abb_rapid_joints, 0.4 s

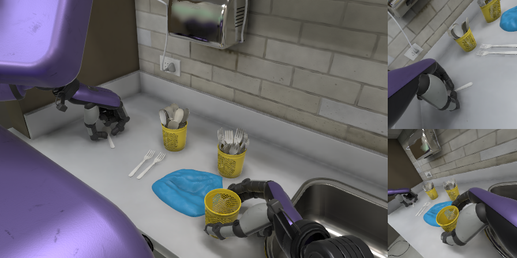R joints 20 37 -29 132 54 -57 60, 571 -46 918, -16 81 -57, 98 20 0, 92, tips 27 23 218, 41 141 219, 11 141 219, -17 70 115, -38 68 104. L joints 20 77 -21 123 59 -55 23, 673 537 864, 8 5 -100, -95 31 -7, 0, tips 29 -63 196, 31 -102 198, 11 -76 129, -17 -71 115, -38 -69 104. Torso joints 414. Camera 53 -335 1537, 68 51 -53, 61 -79 2
T_ROB_R: MoveAbsJ [20.4,36.8,-28.6,132.0,54.3,-56.9,60.2], vmax, fine, tool0;
T_ROB_R: g_MoveTo 91.7;
T_ROB_R: Set_thumb [26.7,23.1,217.8];
T_ROB_R: Set_index [41.4,140.6,219.5];
T_ROB_R: Set_middle [10.6,141.3,219.4];
T_ROB_R: Set_ring [-17.1,70.4,115.4];
T_ROB_R: Set_little [-37.5,68.3,104.2];
T_ROB_L: MoveAbsJ [20.2,77.3,-20.9,122.6,58.5,-55.4,22.7], vmax, fine, tool0;
T_ROB_L: g_MoveTo 0.0;
T_ROB_L: Set_thumb [29.0,-62.7,195.7];
T_ROB_L: Set_index [30.6,-102.1,198.0];
T_ROB_L: Set_middle [11.0,-75.6,129.2];
T_ROB_L: Set_ring [-17.2,-70.7,115.3];
T_ROB_L: Set_little [-37.6,-68.6,104.4];
Set_torso [414.2];

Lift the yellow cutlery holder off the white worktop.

T_ROB_R: MoveAbsJ [20.6,36.7,-28.6,132.1,54.1,-57.1,60.4], vmax, fine, tool0;
T_ROB_R: g_MoveTo 78.2;
T_ROB_R: Set_thumb [25.8,29.2,217.8];
T_ROB_R: Set_index [41.3,132.4,219.5];
T_ROB_R: Set_middle [10.5,133.0,219.4];
T_ROB_R: Set_ring [-17.2,70.4,115.4];
T_ROB_R: Set_little [-37.1,68.4,104.3];
T_ROB_L: MoveAbsJ [20.1,77.2,-21.2,122.5,58.4,-55.6,22.6], vmax, fine, tool0;
T_ROB_L: Set_thumb [29.1,-67.3,195.7];
T_ROB_L: Set_index [30.8,-95.7,198.0];
T_ROB_L: Set_middle [10.8,-76.1,129.6];
T_ROB_L: Set_ring [-18.0,-70.7,115.5];
T_ROB_L: Set_little [-37.2,-68.7,104.5];
